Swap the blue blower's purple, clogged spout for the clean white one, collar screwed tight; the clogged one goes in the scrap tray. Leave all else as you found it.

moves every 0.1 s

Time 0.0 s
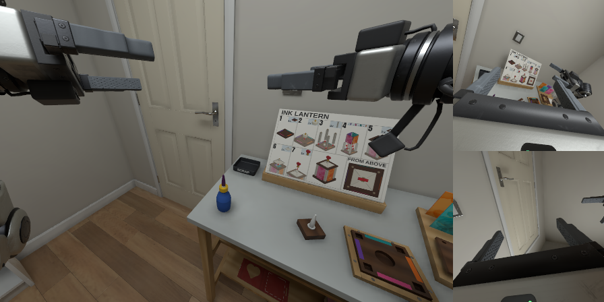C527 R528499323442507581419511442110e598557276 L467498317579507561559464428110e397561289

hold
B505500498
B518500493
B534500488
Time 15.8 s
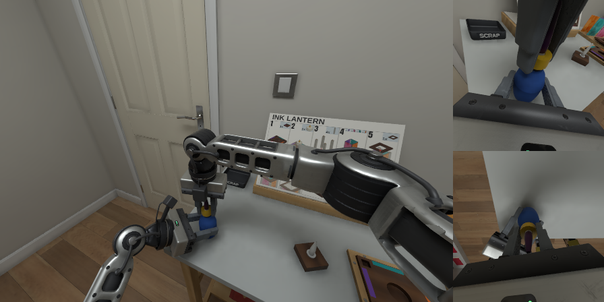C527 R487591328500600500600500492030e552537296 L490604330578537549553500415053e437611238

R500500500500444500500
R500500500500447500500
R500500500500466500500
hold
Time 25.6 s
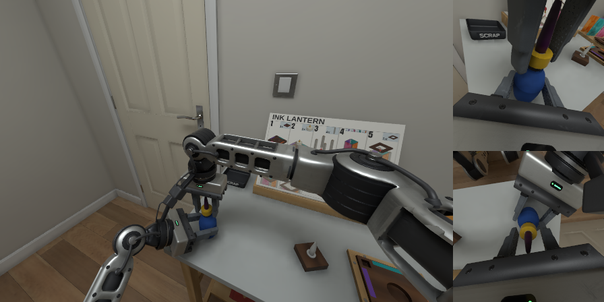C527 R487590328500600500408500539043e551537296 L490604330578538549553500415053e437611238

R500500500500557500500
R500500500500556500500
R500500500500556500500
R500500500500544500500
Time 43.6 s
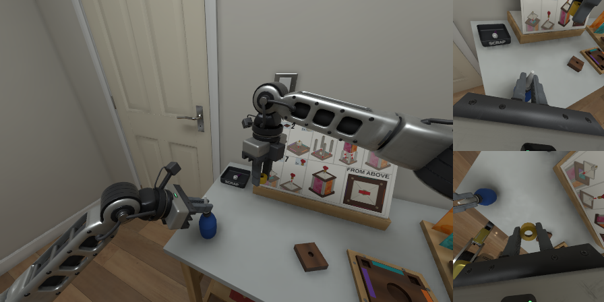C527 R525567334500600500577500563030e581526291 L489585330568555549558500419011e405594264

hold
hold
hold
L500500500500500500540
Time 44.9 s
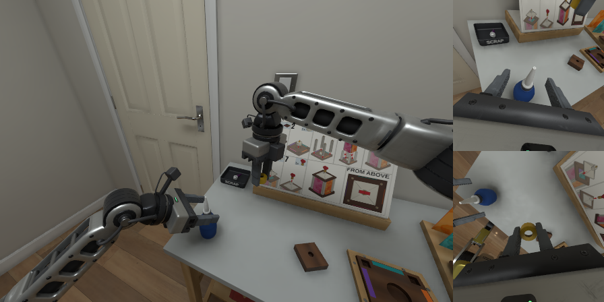C527 R525567334500600500577500563030e580526291 L490588330570553548556500417074e404595260

R476500496500503500500 L502532500505507491500
R464499494500504500500 L501530500505506491500
R454497493500505500500 L501523500504505493500
R448495492500505500500 L500516500503503496500
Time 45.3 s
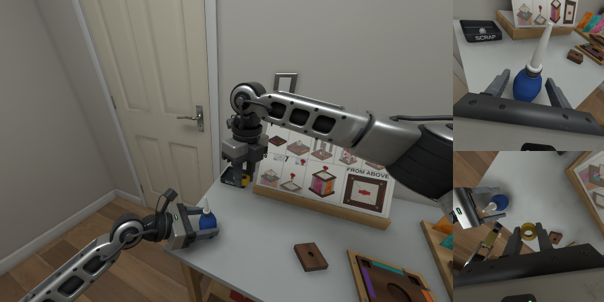C527 R510566332500600500581500559030e570525294 L491602330581540543547500412074e402596251

R447498492500506501500 L500508500502502498500
R450504493501506501500 L500503500
R461512494501506500500 L500501500
R476517496500505500500
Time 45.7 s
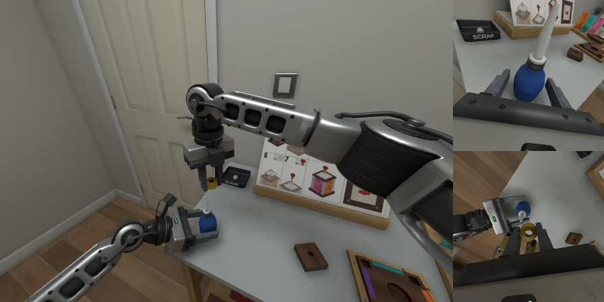C527 R491567329500600500585500553030e552525295 L491604330582537543546500411074e402596250

R489518498500503501500
R497514500
R499508500
R500504500500501500500
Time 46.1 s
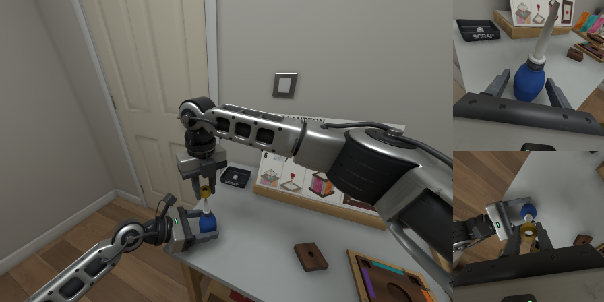C527 R487574328500600500587500549030e550528295 L490604330582538543546500411074e402596250

hold
hold
hold
L500500500500500500460
L500500500500500500460
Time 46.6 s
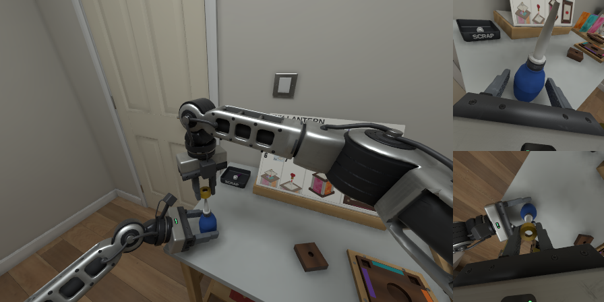C527 R487574328500600500588500548030e551528295 L491604330582538543546500411060e402596250

L500500500500500500460
L500500500500500500460
L500500500500500500490
L500500500500500500490
R500504500 L500500500500500500490
R500511500
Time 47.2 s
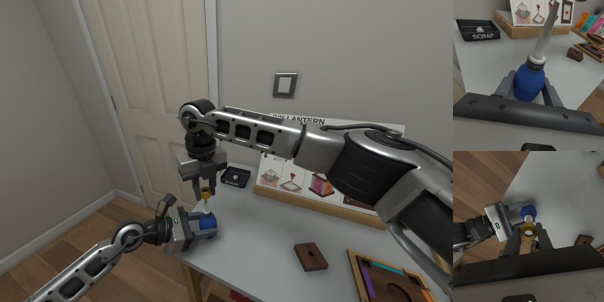C527 R487575328500600500588500548030e551528295 L491604330582538542546500411053e402596250

R501521499
R501529499
R500530500
R500524500
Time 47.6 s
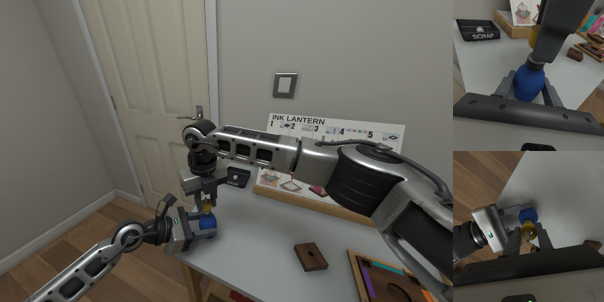C527 R487587328500600500588500548030e552534296 L491604330582538542546500411053e402596250

R500517500
R500511500
R500506500500512500500
R500503500500534500500
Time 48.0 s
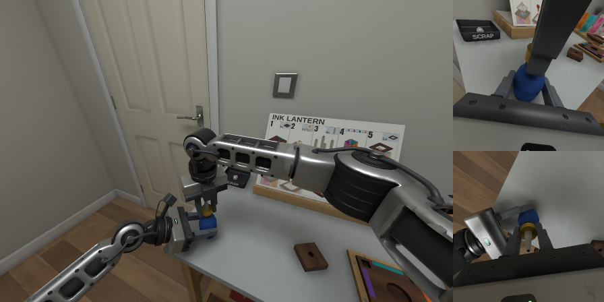C527 R487590328500600500590500543030e552537296 L491604330582537542546500411053e402596250

R500502500500551500500
R500502500500556500500e500504501
R500502500500557500500
R500502500500557500500
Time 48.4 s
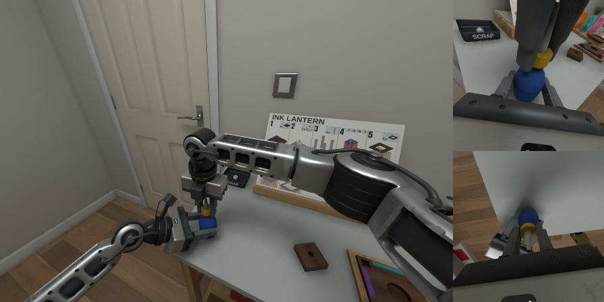C527 R487590328500600500591500458030e552537296 L491604330582537542546500411053e402596250

R500502500500557500500
R500502500500558500500
R500502500500558500500
R500502500500557500500
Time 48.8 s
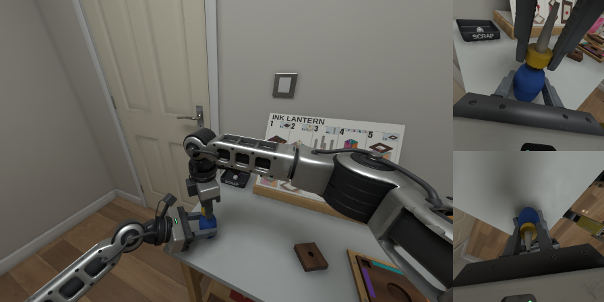C527 R487590328500600500530500404030e551537296 L491604330582537542546500411052e402596250

R500502500500557500500
R500502500500558500500
R500502500500558500500
R500502500500557500500
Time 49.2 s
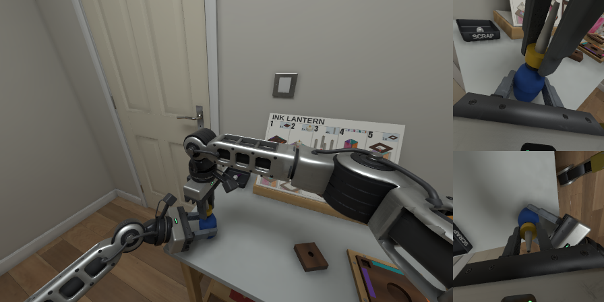C527 R487590328500600500449500414030e552537296 L491604330582537542546500411052e402596250

R500502500500557500500
R500502500500557500500
R500502500500557500500e499504500
R500501500500558500500
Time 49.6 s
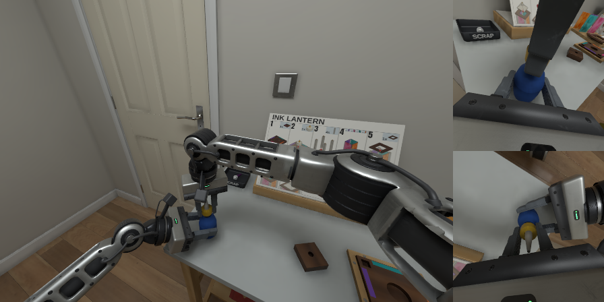C527 R487591328499600500402499480030e552538296 L491604330582537542546500411053e402596250

R500501500500558500500
R500501500500557500500
R500501500500557500500
R500500500500557500500
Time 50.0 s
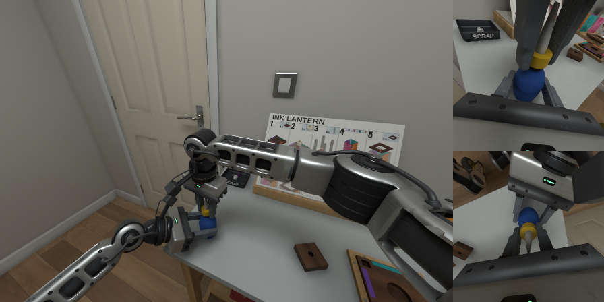C527 R487591328499600500419499559030e552538296 L491604330582538542546500411052e402596250

R500500500500557500500
R500500500500557500500
R500500500500544500500
R500500500500522500500
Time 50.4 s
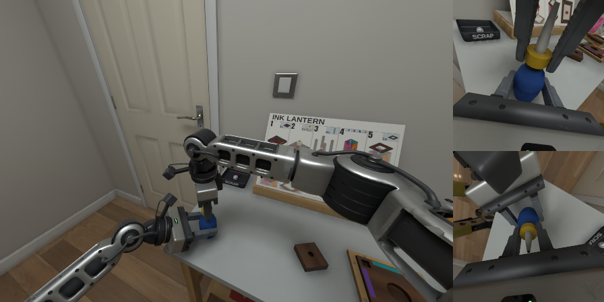C527 R487591328499600500477500597030e552538296 L491604330582538542546500411052e402596250

hold
hold
R500500500500500500513
hold
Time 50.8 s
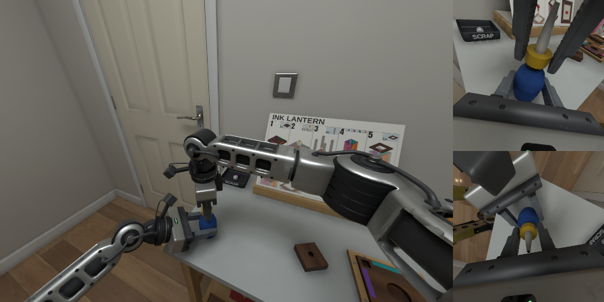C527 R487591328499600500478500598035e552538296 L491604330582538542546500411052e402596250

hold
hold
R500499500500496500500
R500499500500477499500
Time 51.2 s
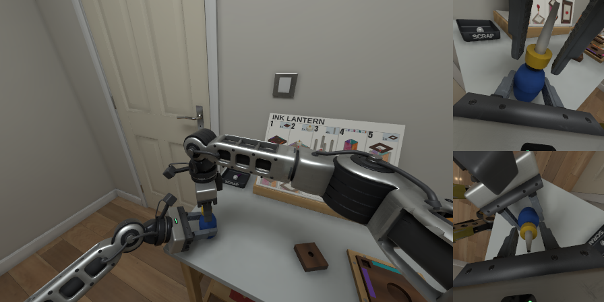C527 R487590328500600500473500596043e552538296 L491604330582538542546500411052e402596250

R500500500500456499500
R500501500500446500500
R500500500500444500500
R500500500500443500500
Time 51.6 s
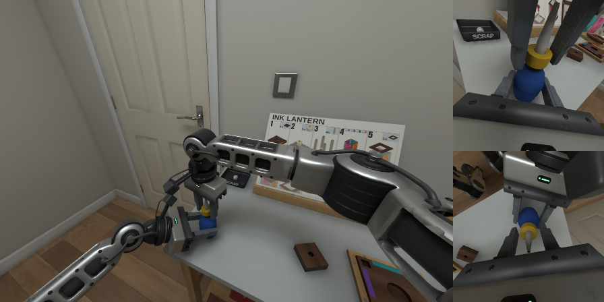C527 R487591328500600500413500549043e552538296 L491604330582538542546500411052e402596250

R500500500500443500500
R501500501500443500500
R501500500500443500500
R500500500500443500500
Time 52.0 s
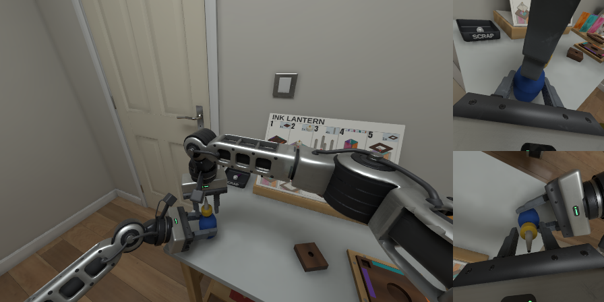C527 R487591328500600500405500468043e552537296 L491604330582538542546500411053e402596250

R500500500500443500500
R500500500500444500500
R500500500500444500500
R500500500500443500500
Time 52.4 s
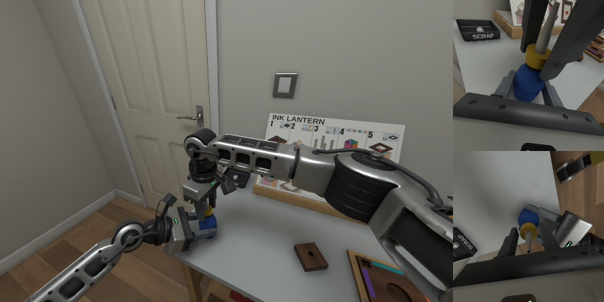C527 R487591328500600500460500408043e552537296 L491604330582538542546500411052e402596250

R500500500500443500500
R500500500500443500500
R500500500500443500500
R500500500500444500500
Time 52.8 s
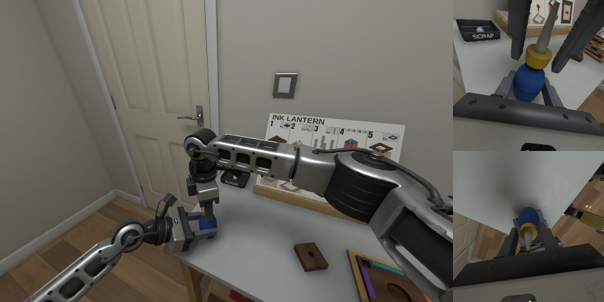C527 R487591328500600500532500405043e552537296 L491604330582538542546500411052e402596250

R500500500500444500500
R500500500500443500500
R499500500500443500500
R499500500500443499500
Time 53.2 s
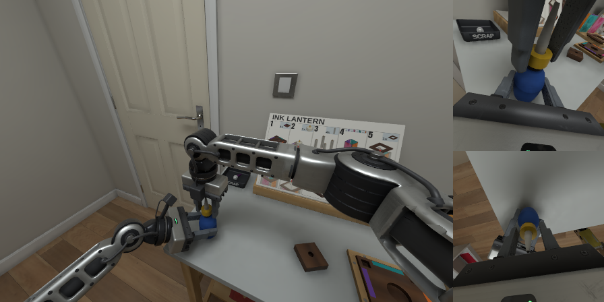C527 R487591328500600500595500469043e552537296 L491604330582538542546500411053e402596250

R500500500500443499500
R500500500500444500500
R500500500500448500500
R500500500500466500500
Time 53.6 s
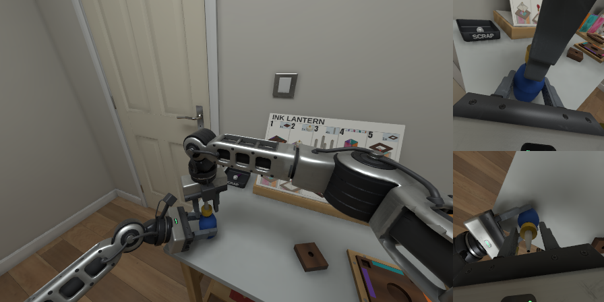C527 R487591328500600500592500538043e552537296 L491604330582538542546500411053e402596250

hold
R500500500500498500500
hold
R500500500500500500460
R500500500500500500460
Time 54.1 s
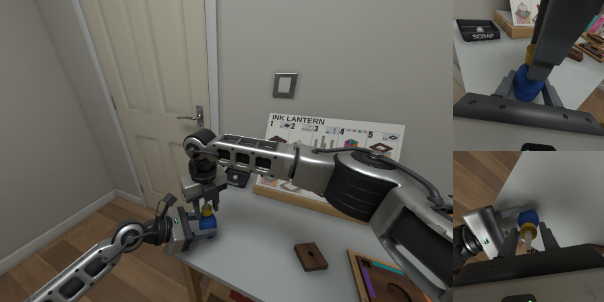C527 R487591328500600500587500549042e552537296 L491604330582538542546500411053e402596250

R500500500500500500460
R500500500500500500490
R500500500500504500490
R500500500500523500490
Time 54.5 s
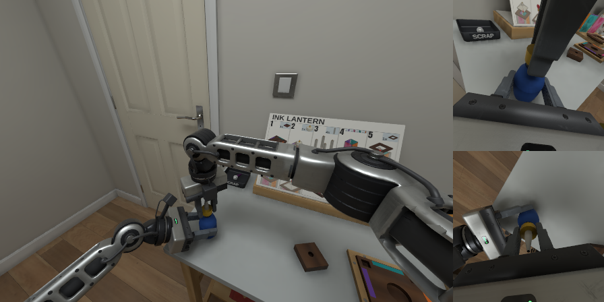C527 R487591328500600500587500549031e552537296 L491604330582538542546500411053e402596250

R500500500500544500500
R500500500500555500500e500504501
R500500500500557500500
R500500500500557500500
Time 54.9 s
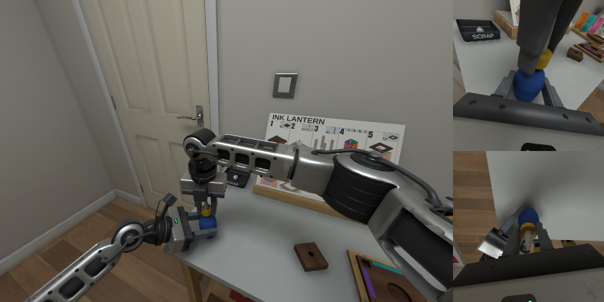C527 R487591328500600500597500477031e551537296 L491604330582537542546500411053e402596250

R500500500500557500500
R500500500500557500500
R500500500500557500500
R500500500501556500500
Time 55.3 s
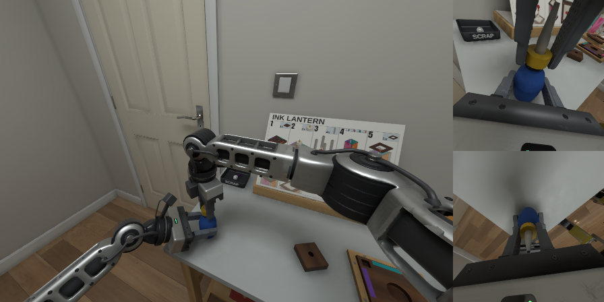C527 R487591328500600500548500412031e551537296 L491604330582537542546500411053e402595250

R500500500501556500500
R500500500500557500500
R500500500500557500500
R500500500501557500500
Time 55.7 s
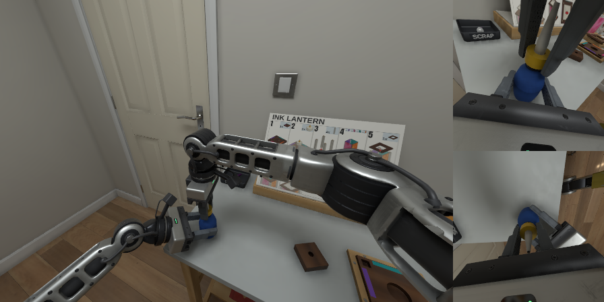C527 R487591328500600499468499405031e551537296 L491604330582537542546500411053e402595250

R500500500501557500500
R500500500500557500500
R500500500500557500500
R500500500500557500500
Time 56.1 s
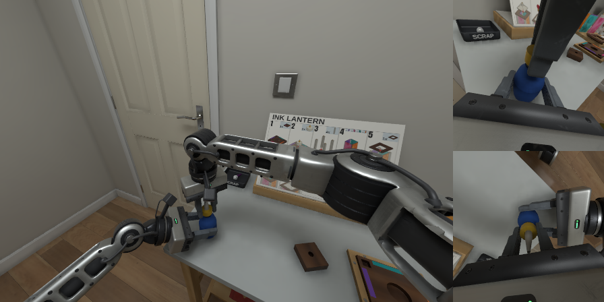C527 R487591328500600500413499451031e552538296 L491604330582537542546500411053e402596250

R500500500500556500500
R500500500500556500500e499502500
R500500500500557499500
R500500500500557499500
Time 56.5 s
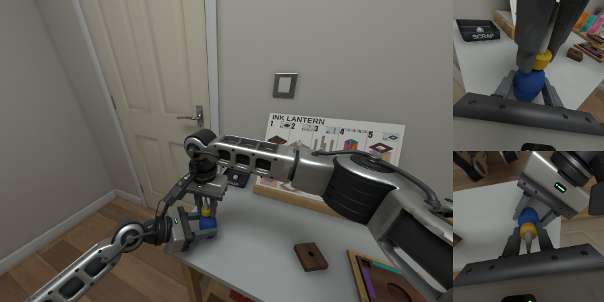C527 R487591328500600500409500541031e552538296 L491604330583537542546500411053e402596250

R500500500500557500500
R500500500500557500500
R500500500500553500500
R500500500500534500500
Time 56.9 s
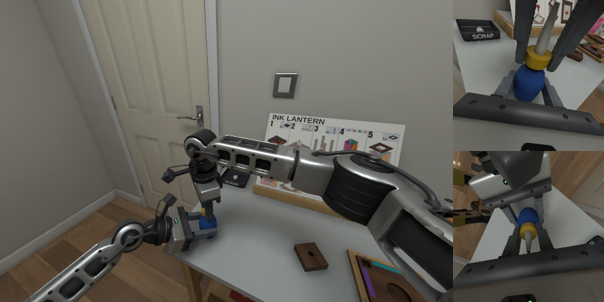C527 R487591328500600500468500595031e552538296 L491604330582537542546500411052e402596250

hold
hold
hold
R500500500500500499512
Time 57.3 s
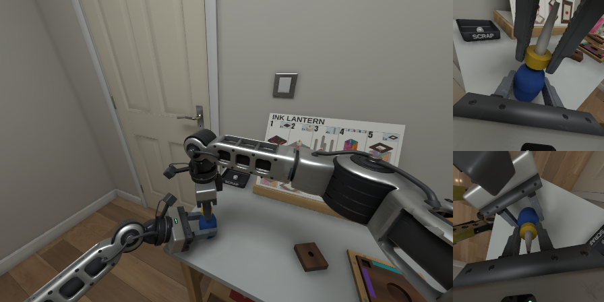C527 R487591328499600500478500598031e552538296 L491604330582537542546500411052e402596250

hold
R500500500500500500500
hold
R500500500500488500500
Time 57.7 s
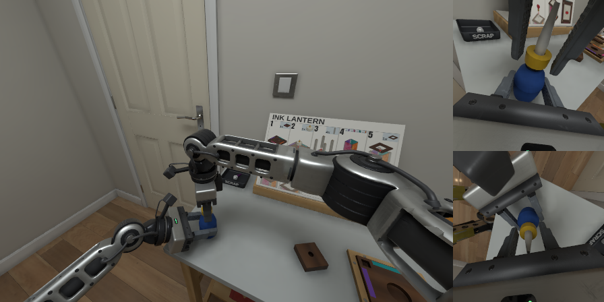C527 R487591328500600500477500597043e552538296 L491604330582538542546500411053e402596250

R500500500500465500500
R500500500500449500500
R500500500500444500500
R500500500500444500500
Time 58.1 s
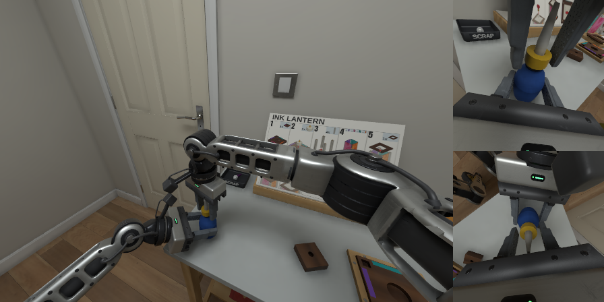C527 R487591328500600500418500557043e552538296 L491604330582538542546500411052e402596250

R500500500500443500500
R500500500500443500500
R500500500500443500500
R500500500500443500500
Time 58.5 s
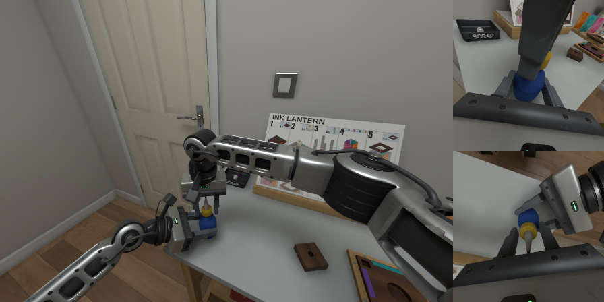C527 R487591328500600500401500488043e552538296 L491604330582538542546500411053e402596250

R500500500500444500500
R500500500500444500500
R500500500500443500500
R500500500500443500500
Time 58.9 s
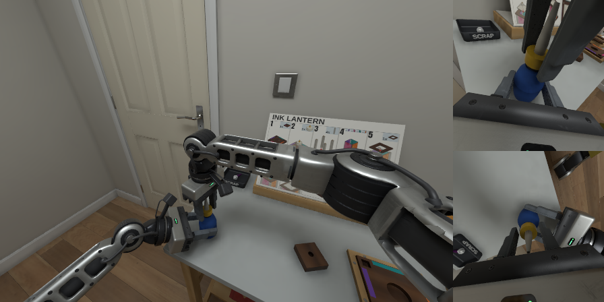C527 R487591328500600500442500418043e552537296 L491604330582538542546500411052e402596250

R500500500500443500500
R500500500500443500500
R500500500500443500500
R500500500500444500500
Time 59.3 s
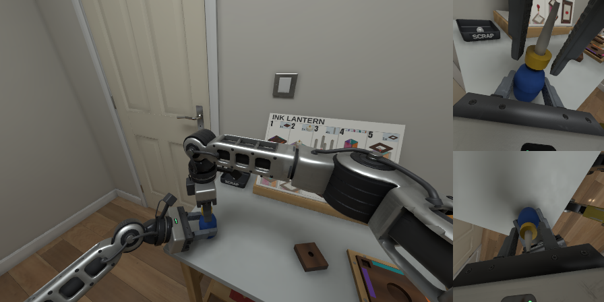C527 R487591328500600500532500405043e552537296 L491604330582538542546500411053e402596250

R500500500500444500500
R500500500500443500500
R500500500500443500500
R500500500500443500500
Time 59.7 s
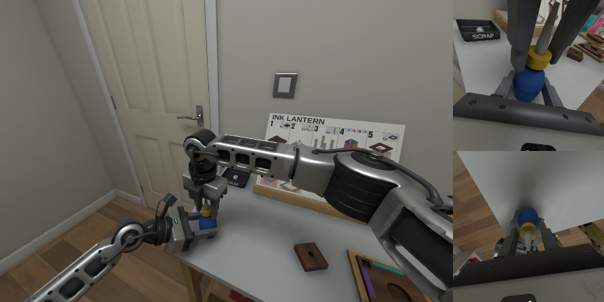C527 R487591328500600500591500460043e552537296 L491604330582538542546500411053e402596250

R500500500500444500500
R500500500500444500500
R500500500500443499500
R500500500500455499500
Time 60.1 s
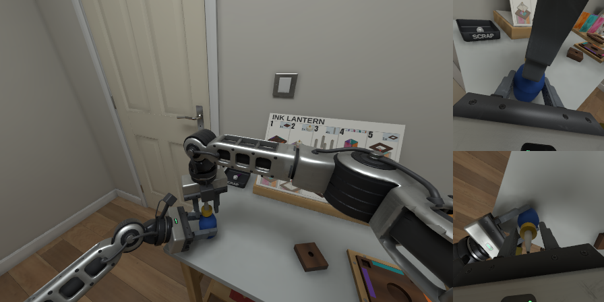C527 R487591328500600500592500539043e552537296 L491604330582538542546500411053e402596250

R500500500500478500500
hold
hold
hold
R500500500500500500460
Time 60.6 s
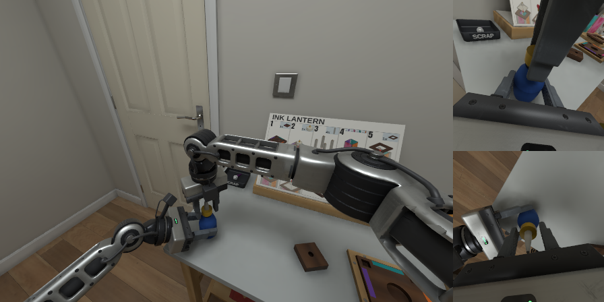C527 R487591328500600500587500548043e552537296 L491604330582538542546500411052e402596250

R500500500500500500460
R500500500500500500469
hold
R500500500500512500500
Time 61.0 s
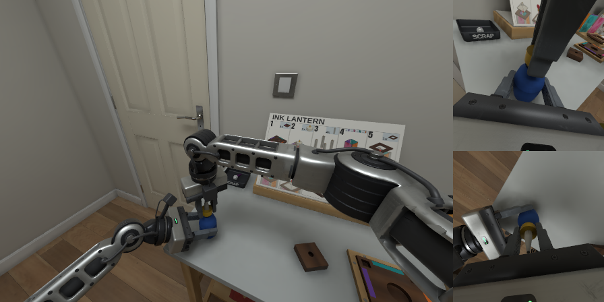C527 R487591328500600500588500547030e552537296 L491604330582537542546500411053e402596250

R500500500500534500500
R500500500500551500500e499503501
R500500500500556500500
R500500500500557500500
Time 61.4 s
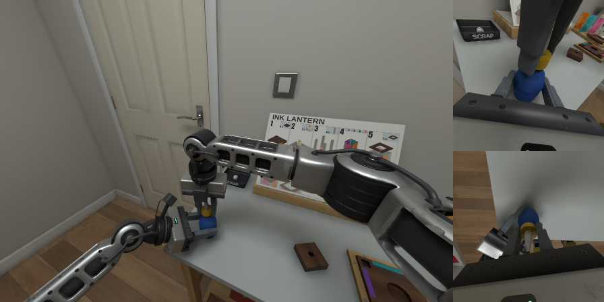C527 R487591328500600500597500477030e552537296 L491604330582537542546500411053e402595250

R500500500500557500500
R500500500500557500500
R500500500500557500500
R500500500500557500500
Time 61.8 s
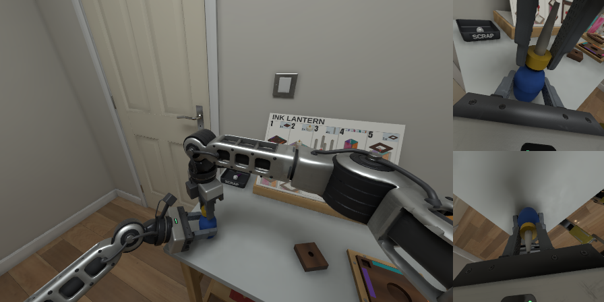C527 R487591328500600500548500412030e551537296 L491604330582537542546500411053e402595250

R500500500500556500500
R500500500501556500500
R500500500501557500500
R500500500500557500500
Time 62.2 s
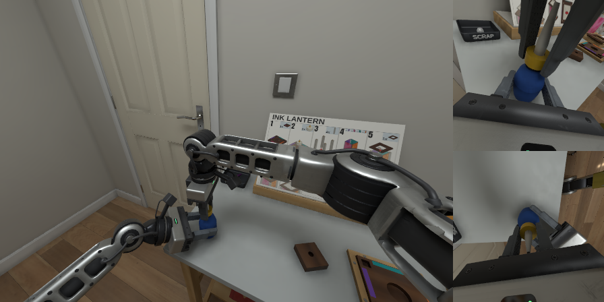C527 R487591328500600500468500405030e552537296 L491604330582537543546501411053e402595250

R500500500500557500500
R500500500501557500500
R500500500501557500500e500503499
R500500500500557500500
